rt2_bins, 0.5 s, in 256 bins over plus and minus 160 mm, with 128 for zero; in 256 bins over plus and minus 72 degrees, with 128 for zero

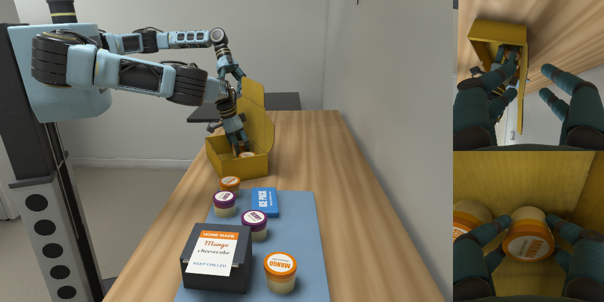R 531 53 46, 26 1 -97, -4 100 0, 40, tips 19 -28 131, 19 28 131, -19 29 131, -19 -29 131. L 560 211 231, 10 -55 -83, 98 18 0, 30, tips 19 23 131, 19 -23 132, -19 -23 131, -19 23 131. Base. Camera 258 -965 474, 20 90 -38, 97 -24 -6

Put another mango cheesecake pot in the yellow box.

0 128 128 122 128 128 128 198 128 126 129 128 130 129 128 131 129 128 125 129 128 128 128 128 128 128 186 128 128 128 128 128 128 128 128 128 128 128 128 128 128 128
